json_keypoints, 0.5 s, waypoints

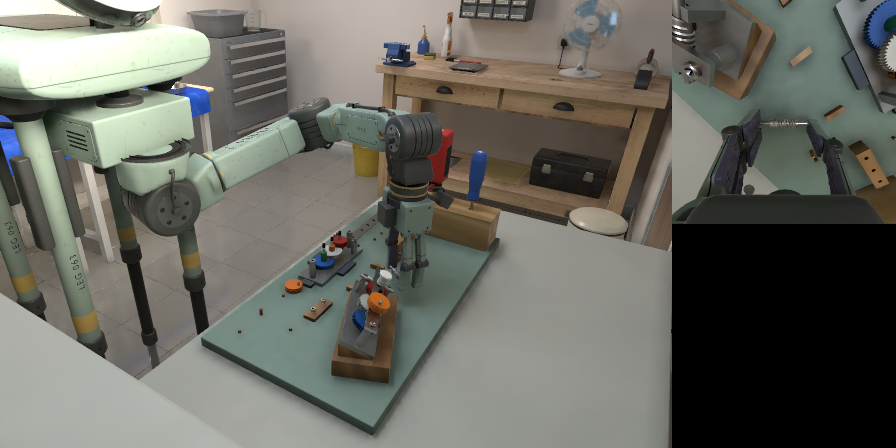R 659 151 911, 0 0 -100, -81 59 0, 59. Base. Camera 941 -519 1384, -47 75 -47, 84 54 1
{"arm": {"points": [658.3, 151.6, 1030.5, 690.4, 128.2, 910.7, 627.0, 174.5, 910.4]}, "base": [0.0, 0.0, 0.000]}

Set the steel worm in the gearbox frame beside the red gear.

{"arm": {"points": [551.5, 192.0, 1057.1, 585.0, 183.6, 937.2, 518.8, 200.6, 937.0]}, "base": [-0.1, 0.0, 0.000]}
